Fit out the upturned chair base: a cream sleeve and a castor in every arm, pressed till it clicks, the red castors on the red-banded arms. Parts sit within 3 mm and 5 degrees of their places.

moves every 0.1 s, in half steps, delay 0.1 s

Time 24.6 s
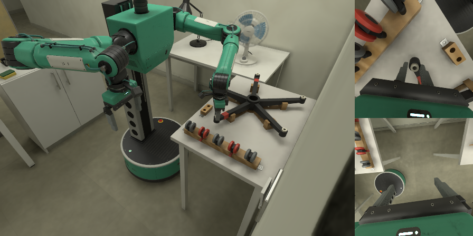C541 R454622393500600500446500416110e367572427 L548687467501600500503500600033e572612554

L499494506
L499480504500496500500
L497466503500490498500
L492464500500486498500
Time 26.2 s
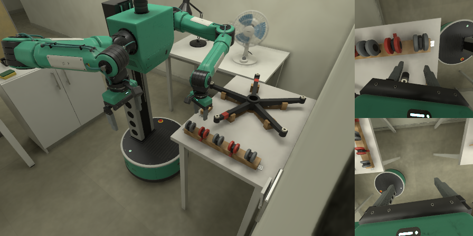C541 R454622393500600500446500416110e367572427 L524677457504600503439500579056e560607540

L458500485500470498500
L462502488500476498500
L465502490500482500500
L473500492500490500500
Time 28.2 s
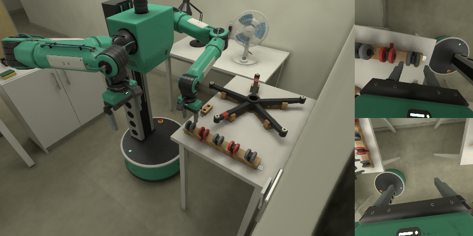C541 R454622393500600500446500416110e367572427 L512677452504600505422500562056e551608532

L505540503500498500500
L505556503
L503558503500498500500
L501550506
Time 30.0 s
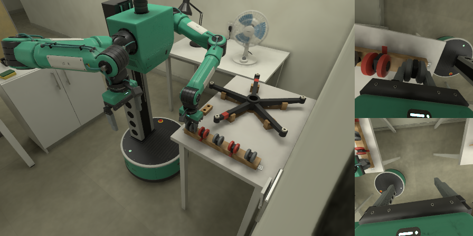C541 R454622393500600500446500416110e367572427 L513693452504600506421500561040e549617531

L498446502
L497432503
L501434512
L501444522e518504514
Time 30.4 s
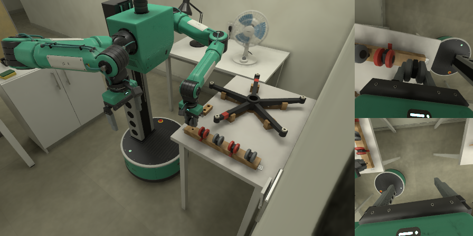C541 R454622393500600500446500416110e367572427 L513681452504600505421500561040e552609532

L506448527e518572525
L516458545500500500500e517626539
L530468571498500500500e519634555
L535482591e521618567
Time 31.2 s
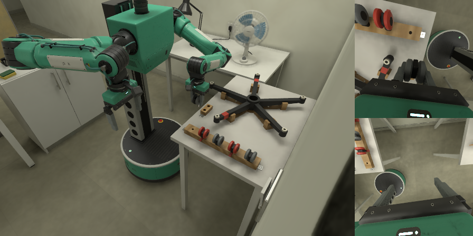C541 R454622394500600500446500416110e367572427 L522670478503600503421501561040e561644554

L539506598498502502500
L537506600
L536504603
L533502601500500502500
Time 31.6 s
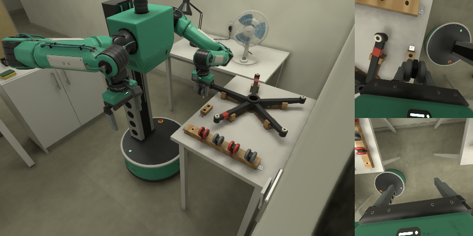C541 R454622393500600500446500416110e367572427 L531671499502600502421501562040e569651574

L531504602e536492605
L533504601498500500500e544464613
L535504601e548438620
L532502597498500502500e542420622
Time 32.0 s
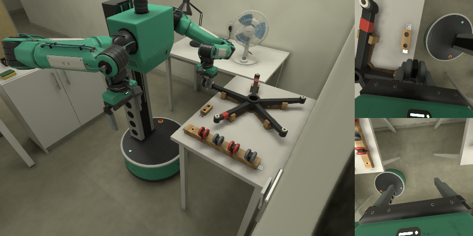C541 R454622393500600500446500416110e367572427 L539672522502600500421501562040e580645603

L531502589e528430615
L526502578e510458600
L521502565500500502500
L517500547
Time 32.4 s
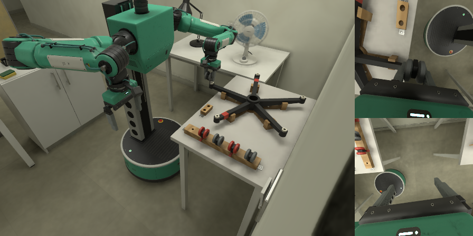C541 R454622394500600500446500416110e367572427 L545673539501600500421501561040e583636621

L511500530
L504500516
hold
L501498504
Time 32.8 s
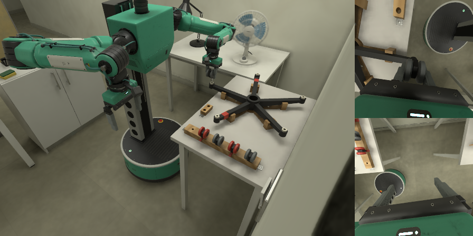C541 R454622393500600500446500416110e367572427 L548673546500600500421500561040e582634630

hold
hold
L498498502
hold
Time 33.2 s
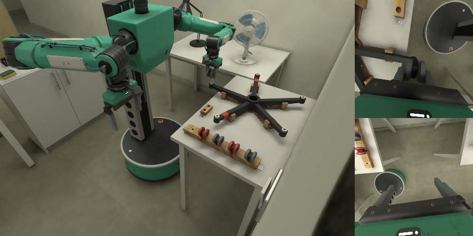C541 R454622393500600500446500416110e367572427 L548673546500600500421500561040e582634630

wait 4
L501502504
L504504507
L504508509
L502510508
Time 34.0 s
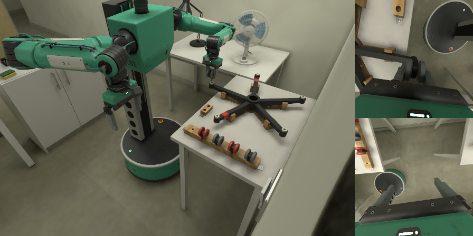C541 R454622393500600500446500416110e367572427 L548674546500600500421500561040e582634631

L501512506
L501512504
L501514504
L500514502
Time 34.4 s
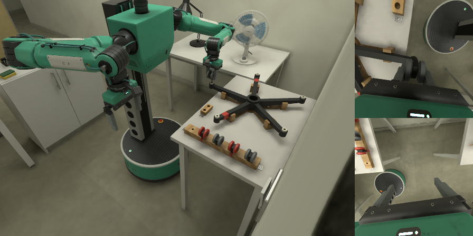C541 R454622393500600500446500416110e367572427 L549677547500600500421500561040e581635633

L498510502
L498502502
hold
hold
L498510502
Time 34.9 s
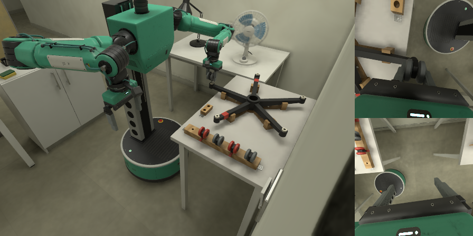C541 R454622393500600500446500416110e367572427 L549679547500600500421500561040e581636633

L498524502
L500528502
L500526502
L498522502
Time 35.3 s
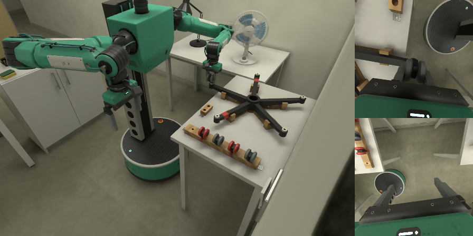C541 R454622393500600500446500416110e367572427 L549683547500600500421500561040e580638634

L500526502
L501526504
hold
hold
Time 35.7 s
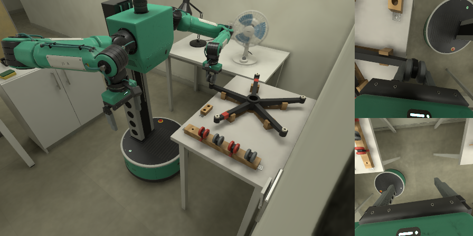C541 R453622394500600500446500416110e367572427 L549683547500600500421500561040e580639634

hold
L501514504
L501504504
L501496504
L500492502
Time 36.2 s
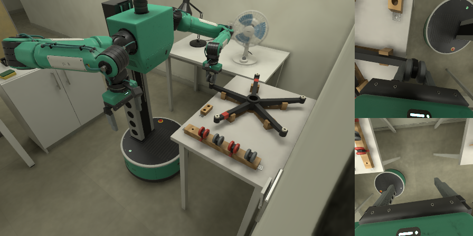C541 R454622393500600500446500416110e367572427 L549683547500600500421500562040e580639634

L498492502
hold
hold
L498494502498500500515
hold
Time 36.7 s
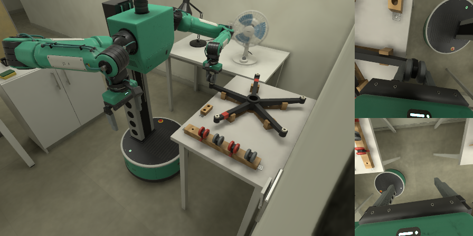C541 R454622393500600500446500416110e367572427 L549683547500600501421500562040e580639634

hold
hold
L500500502
L500492502
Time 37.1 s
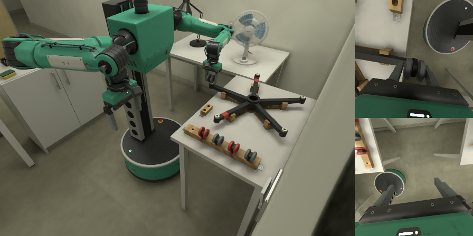C541 R454622393500600500446500416110e367572427 L549682547500600500421500562055e580638634

L498482502
L498466502
L498450502
L497434497e516468480
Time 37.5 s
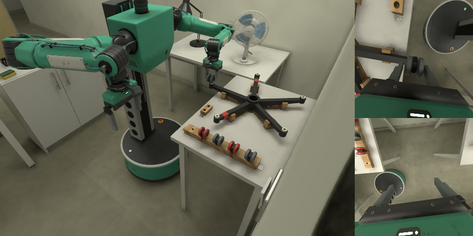C541 R454622393500600500446500416110e367572427 L549676547500600500421500562055e581637633

L497426486e519464467
L492440463e519470440
L486462438e522462417
L482484414502500500500
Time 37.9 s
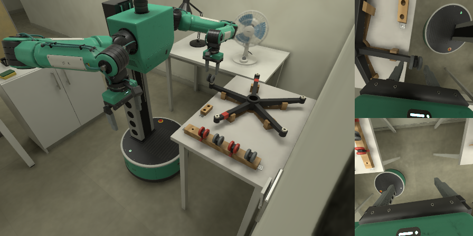C541 R454622394500600500446500416110e367572427 L547663539500600500421500562055e586628621

L481500400e497526378
L478510394500500498500e480556375
L479514396500500498500e475542383
L479514398e477512390
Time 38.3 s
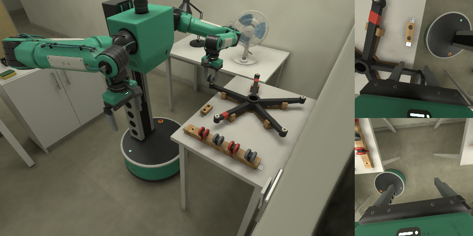C541 R454622393500600500446500416110e367572427 L543664519500600501421500562055e584633601

L479516396502500498500e480486396
L479516396e477480401
L480516396500500498500
L480518396
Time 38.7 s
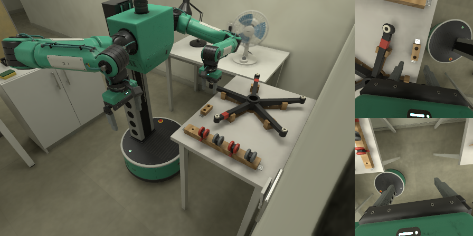C541 R454622393500600500446500416110e367572427 L539667496502600503421499562055e579632578

L480518396500500498500
L480516396
L479516396500502498500
L479518396
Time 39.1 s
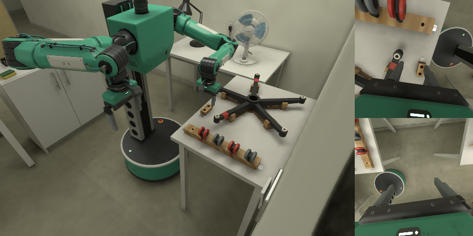C541 R454622393500600500446500416110e367572427 L534671473502600504421499562055e570630557

L480518396500500498500
L482516404
L484512413
L488510429498500498500
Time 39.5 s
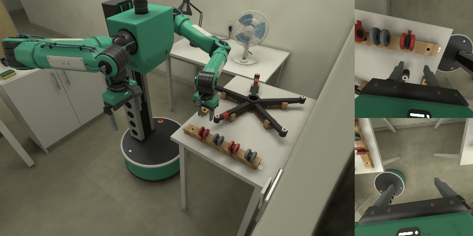C541 R454622393500600500446500416110e367572427 L529675448503600505422499562055e552626535

L490508445
L494506464
L498504480
L500500492
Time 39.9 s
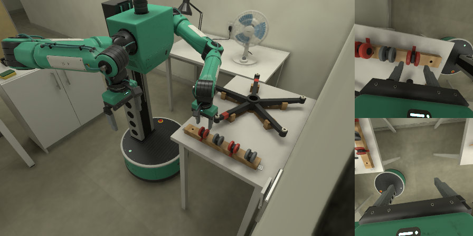C541 R454622393500600500446500416110e367572427 L528677440504600505422499562055e544624529

hold
hold
hold
hold
L501510504
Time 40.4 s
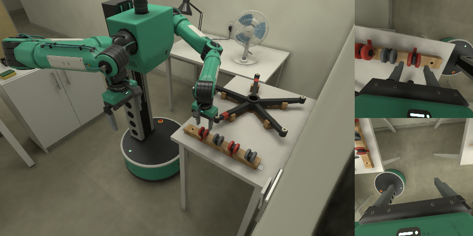C541 R454622393500600500446500416110e367572427 L528677439504600505422500562055e543624528

L503524503502500498500
L503542505503500497500
L503556505
L504560507
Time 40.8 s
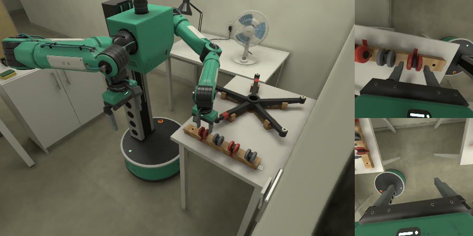C541 R454622393500600500446500416110e367572427 L528684439505600506422500562055e541626528

L502552508500498500500
L501534506
L499516504
L498504502
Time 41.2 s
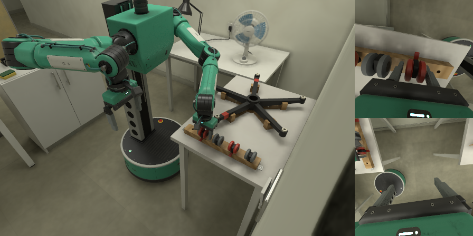C541 R454622393500600500446500416110e367572427 L529695440505600507421500561055e539632528

hold
hold
L500496502500500498474
hold
L499498504
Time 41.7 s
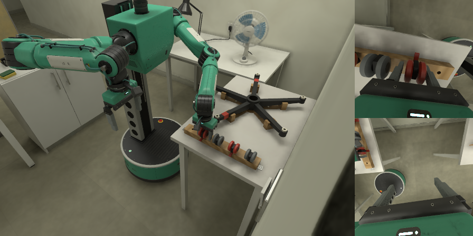C541 R454622393500600500446500416110e367572427 L529695440505600507421500561054e539632528

hold
hold
hold
L498494502
L498488502
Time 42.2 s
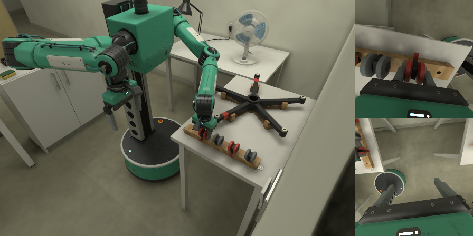C541 R454622393500600500446500416110e367572427 L529694440506600507421500561040e539632528

L498476502
L498464500
L496444501
L496428501
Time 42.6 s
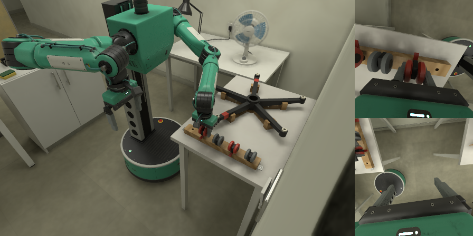C541 R454622393500600500446500416110e367572427 L529687439506600507421500561040e541628528

L498416502
L502414508498500502500
L508432519
L520458532497500503500
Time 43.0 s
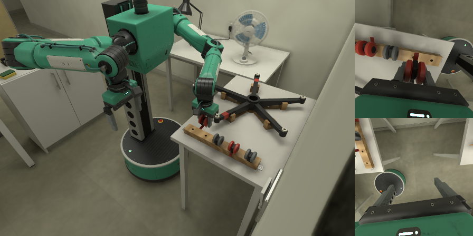C541 R454622393500600500446500416110e367572427 L529672440505600506421500561040e543622528

L531484548
L540502561497500505500e558524555
L544512568495500505500e560534564
L545514570495500503500
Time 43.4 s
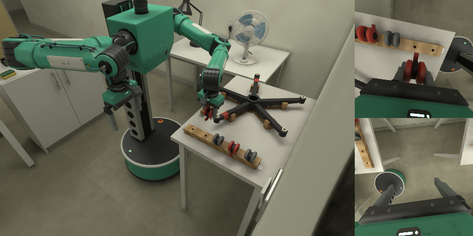C541 R454622393500600500446500416110e367572427 L536670450502600503421500561040e555623537

L538512561497500503500
L529510547498500502500
L519506531
L513502520
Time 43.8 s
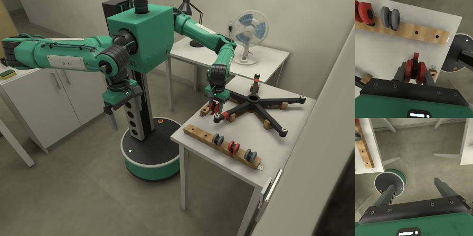C541 R454622393500600500446500416110e367572427 L544673462501600500421500561040e566628552

L505500511
hold
hold
hold
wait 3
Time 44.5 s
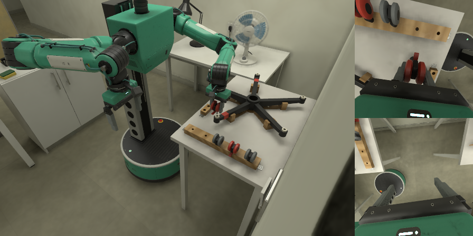C541 R454622393500600500446500416110e367572427 L545673463501600500421500562040e567629553

L501500506
L504502507
L504506507
L502510508
L501510506
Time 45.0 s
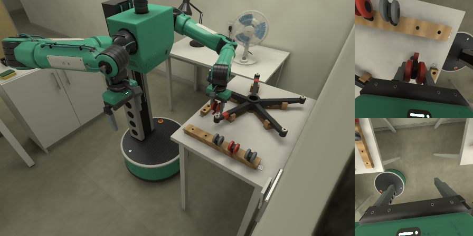C541 R454622393500600500446500416110e367572427 L546674464501600500421500561040e568629554

L501510504
L498512502
L498514502
L498508502
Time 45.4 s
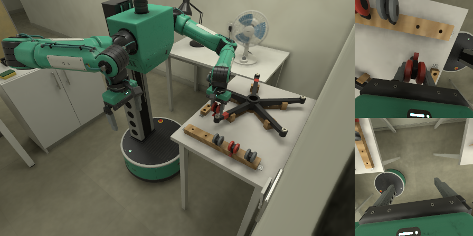C541 R454622393500600500446500416110e367572427 L546677464501600500421500561040e568631554

L501502504
hold
hold
L498510502
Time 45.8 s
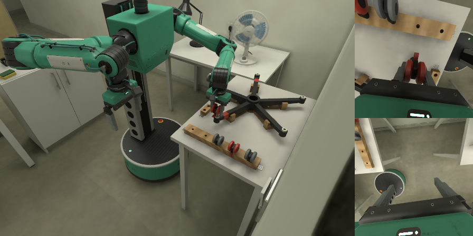C541 R454622393500600500446500416110e367572427 L546679464501600500421500562040e567631554

L498522502
L498526502
L498524502
L500520502
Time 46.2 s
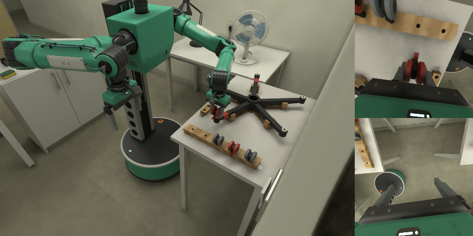C541 R454622393500600500446500416110e367572427 L546683464501600500421500562040e567633555

L500524502500500502500
L500524502
hold
hold
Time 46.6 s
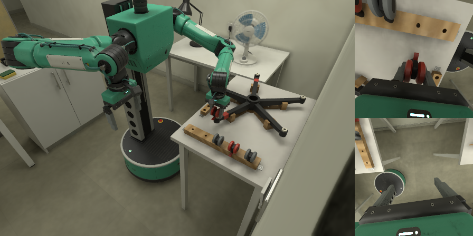C541 R453622394500600500446500416110e367572427 L546683464502600501421501562040e566633554

hold
L501512504
L501502504
L501496504
L499492504
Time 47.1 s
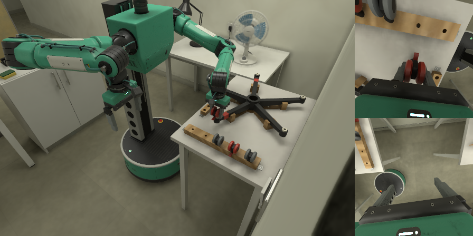C541 R454622393500600500446500416110e367572427 L546683464502600501421500561040e566633554

L499490504
hold
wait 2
L498494502500500500515
hold
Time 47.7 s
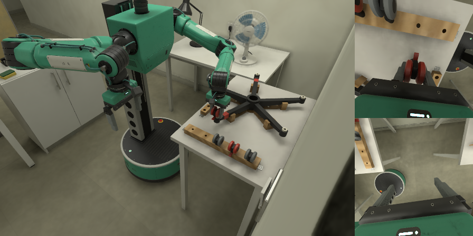C541 R454622393500600500446500416110e367572427 L546683464501600501421500561040e567633554

hold
hold
L501488504
L499466504
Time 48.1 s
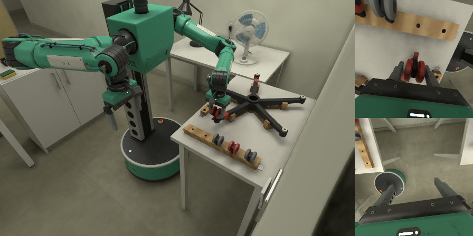C541 R454622394500600500446500416110e367572427 L546682464501600501421500561055e567633554

L498438502
L498414502
L498410502
L499428504
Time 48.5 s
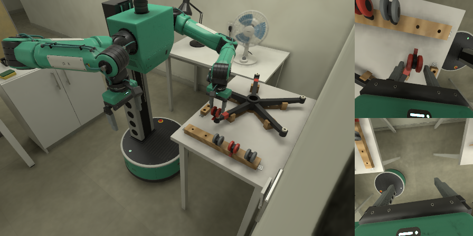C541 R454622393500600500446500416110e367572427 L546667464501600501421500561055e568624553

L499454504
L500480502
hold
hold
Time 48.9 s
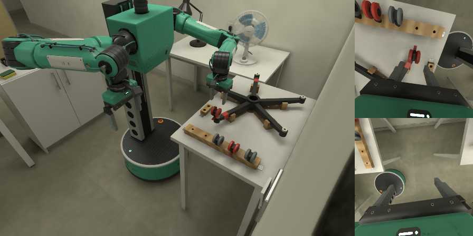C541 R454622393500600500446500416110e367572427 L546659464501600501421500561055e569621552

hold
L499498504 B501499496
B506497485
B512493469
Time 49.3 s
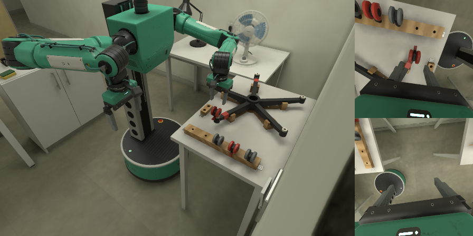C541 R453622393500600500446500416110e366572427 L545659464501600501421500562055e569621552

B517489454
B521487442
B523485435
B524484431
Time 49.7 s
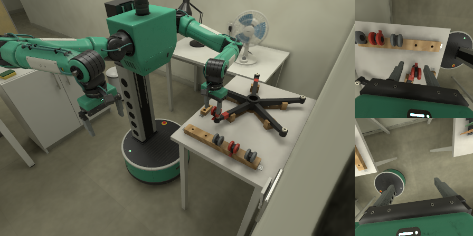C541 R434622385500600500436500423110e352572431 L535660444501600501430500571055e569621528

B524484433
B522486439
B519489448
B514492461
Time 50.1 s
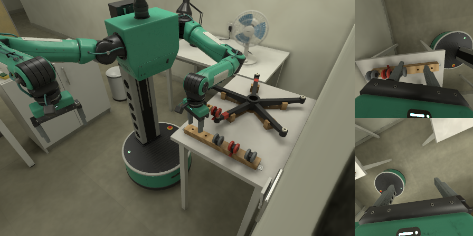C541 R403622379500600500422501438110e332572440 L513660416502600501445500584055e563621492

B508495478
hold
hold
hold
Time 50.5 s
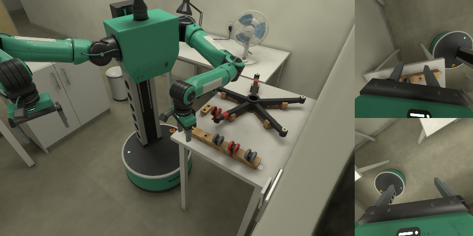C541 R391622378501600500417501444110e324572444 L503660407502600501452500588055e559621479

hold
hold
L507502505
L517504511500498500500
